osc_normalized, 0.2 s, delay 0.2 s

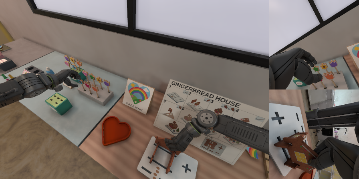R 336 -139 138, 24 57 -79, -95 31 -7, 3, tips 13 28 105, 18 44 106, 3 44 105, -10 41 103, -23 41 92. L 542 341 301, 38 -25 -89, -92 3 -40, 29, tips 13 -18 104, 18 -60 105, 4 -60 105, -11 -60 102, -23 -62 92. Base. Camera 133 8 700, 69 6 -72, 9 -100 0

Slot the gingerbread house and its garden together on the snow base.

[0.002, 0.002, -0.035, 0.000, 0.000, 0.000, 1.00, 0.000, 0.000, 0.000, 0.000, 0.000, 0.000, 0.000, 0.000, 0.000, 0.000, 0.000, 0.000, 0.000, 0.000, 0.000, 0.000, 0.000, 0.000, 0.000, 0.000, 0.000, 0.28, 0.000, 0.000, 0.000, 0.000, 0.000, 0.000, 0.000, 0.000, 0.000, 0.000, 0.000, 0.000, 0.000, 0.000, 0.000, 0.000, 0.000, 0.000]
